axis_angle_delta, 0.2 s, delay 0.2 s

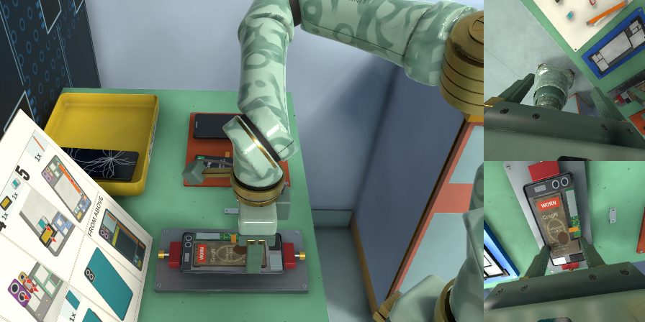R 359 -343 39, -1 0 -100, -57 -82 1, 59. L 410 -36 180, 0 0 -100, 0 -100 0, 110. Base. Camera 648 -7 612, -45 -58 -67, -81 58 4

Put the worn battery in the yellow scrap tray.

right position: 0.0 0.0 -0.3; rotation: 0.74 -0.66 0.12 0.3; gripper: 4.1
left position: 0.0 0.0 0.0
base: 0.0 0.0 0.0
